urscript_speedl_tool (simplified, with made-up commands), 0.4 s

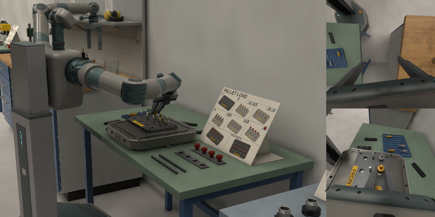R -42 564 2248, -33 71 62, 89 0 46, 25. L -460 308 2978, 0 100 0, -63 0 78, 128. Base. Camera 703, 0 24 97, 100 0 0

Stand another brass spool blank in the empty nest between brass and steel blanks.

right: speedl(in_tool([0.001, -0.001, 0.001, 0.01, 0.02, -0.02]), a=5)
right: rq_move(255)
left: speedl(in_tool([-0.001, 0.000, 0.000, 0.00, 0.00, 0.00]), a=5)
left: rq_move(0)
set_base([0.000, 0.000, 0.000])
